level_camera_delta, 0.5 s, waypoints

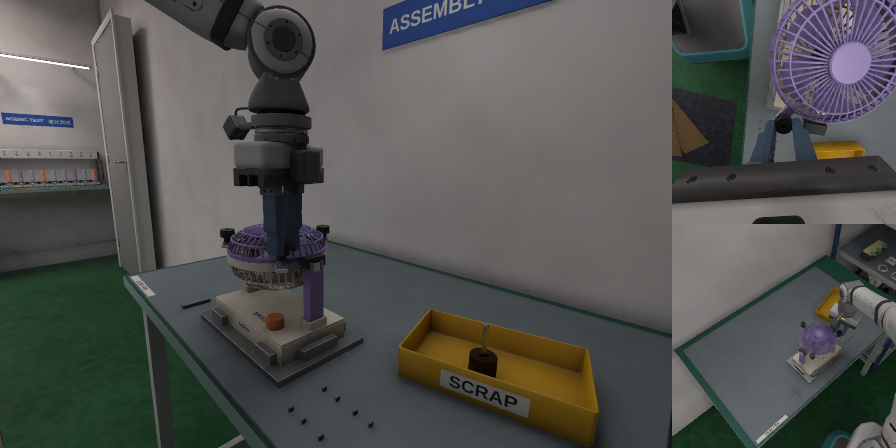R -65 104 403, -1 100 0, 53 1 85, 20. Base. Camera 275, 0 19 98, 100 -1 0

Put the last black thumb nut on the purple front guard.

R500502499500523500491
